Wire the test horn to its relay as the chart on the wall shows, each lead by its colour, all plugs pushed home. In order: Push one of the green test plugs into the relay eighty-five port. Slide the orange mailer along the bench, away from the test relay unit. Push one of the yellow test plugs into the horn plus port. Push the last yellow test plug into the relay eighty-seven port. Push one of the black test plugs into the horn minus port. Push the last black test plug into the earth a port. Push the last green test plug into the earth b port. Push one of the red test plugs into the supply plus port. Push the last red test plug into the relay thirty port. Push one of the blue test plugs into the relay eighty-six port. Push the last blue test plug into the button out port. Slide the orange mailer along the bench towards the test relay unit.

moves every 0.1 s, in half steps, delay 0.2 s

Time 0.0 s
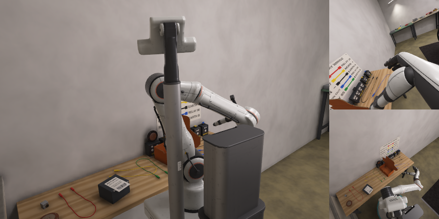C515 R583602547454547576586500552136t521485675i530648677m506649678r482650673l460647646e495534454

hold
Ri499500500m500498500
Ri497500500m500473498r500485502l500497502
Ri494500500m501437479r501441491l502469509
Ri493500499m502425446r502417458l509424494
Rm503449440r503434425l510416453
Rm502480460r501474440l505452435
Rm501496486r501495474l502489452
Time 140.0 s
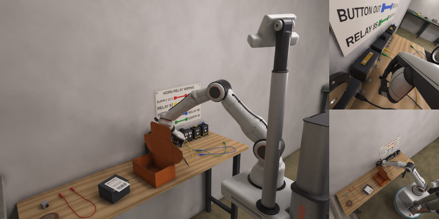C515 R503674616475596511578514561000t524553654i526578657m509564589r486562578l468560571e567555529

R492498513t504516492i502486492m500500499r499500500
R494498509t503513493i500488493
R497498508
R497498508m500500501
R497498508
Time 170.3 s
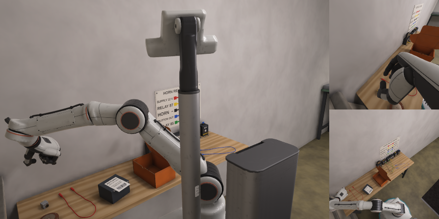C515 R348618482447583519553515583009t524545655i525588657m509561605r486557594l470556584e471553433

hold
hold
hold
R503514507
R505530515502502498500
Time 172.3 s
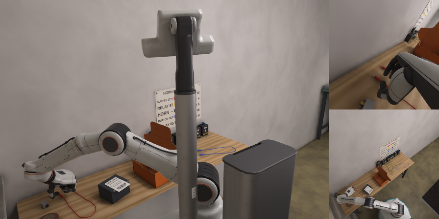C515 R356677504476596516554500584009t524545655i525588657m509561605r486557594l470556584e451578444

hold
hold
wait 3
R502482498
R502470500502500502500
R500464500503498507500
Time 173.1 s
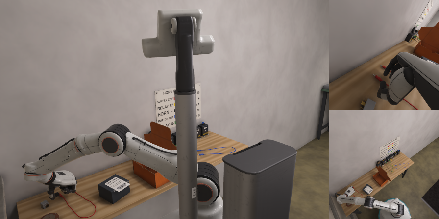C515 R356677504476596516554500584009t524545655i525588657m509561605r486557594l470556584e451578444

R498468500504496511500
R496478497505488509500
R501494496502480502500
R505512497499482494500
R508522499496486489500
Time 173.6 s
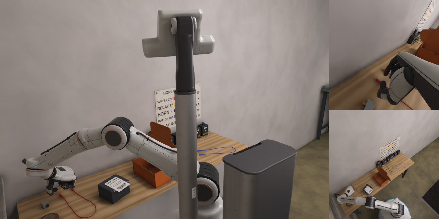C515 R354670504469594517548500588009t524545655i525588657m509561605r486557594l470556584e455571443

R504528503495492491500
R499524504
R500514502
hold
hold
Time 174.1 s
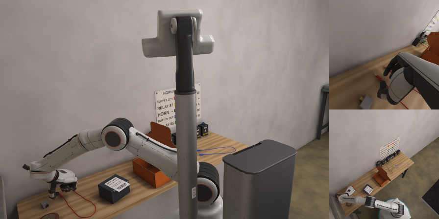C515 R355677504474596512540500592009t524545655i525588657m509561605r486557594l470556584e455573444

R502498498
hold
hold
R497504506
R494512513500498500500
R491518515
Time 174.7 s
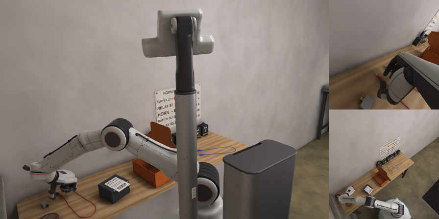C515 R355677504473596512540500592009t524545655i525588657m509561605r486557594l470556584e454573444

R492516513
R497516508
R502514502
R502510498
R502506498
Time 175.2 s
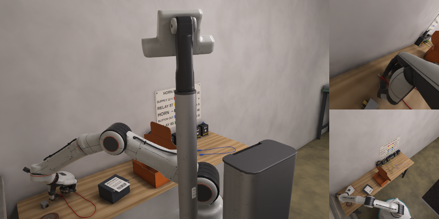C515 R352682507474596511540500592009t524545655i525588657m509561605r486557594l470556584e452578446

R502504500
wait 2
Rt500502500i500497500
Rt500505500i500495500
Ri500495500
R504502499i501495500
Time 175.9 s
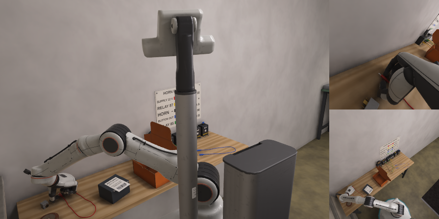C515 R352684507473596512540500592008t525545654i525588657m509561605r486557594l470556584e451579446

Rt500502500i501495500
Rt499502500i500495500
Rt499498500i499500500
Rt501509495i502491494m500500498r500500497l500500498
Rt503520489i504481487m500500495r500500496l500500496
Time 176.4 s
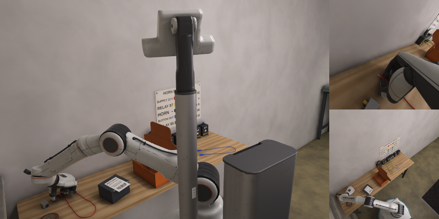C515 R352684507473596512539500592000t525551654i526580657m509561605r486557594l470556584e451579446

Rt504528485i505475483r500500496l501501496
Rt504524487i504478486m500500495r500500496l501501496
Rt503521490i503480489m500500496r500500496l501501497
Rt503517492i503483491m500500496r500501496l501501497
Rt502514494i502486493m500500496r500501496l500501497
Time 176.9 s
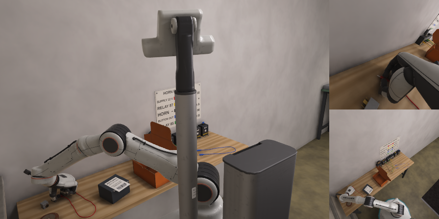C515 R352684507473596512539500592000t524553652i527578655m509561600r486557589l470557580e451579446

Rt503517492i503484491m500500496r500501496l500501497
R502498498t504522489i504480488m500500496r500501496l500501497
R502492498t504524486i505477485m500501496r500501496l500501497
R504482501t505527484i505475483r499501497
R514460500502500502500t504523487i504478486m500501497r499502498l500501498
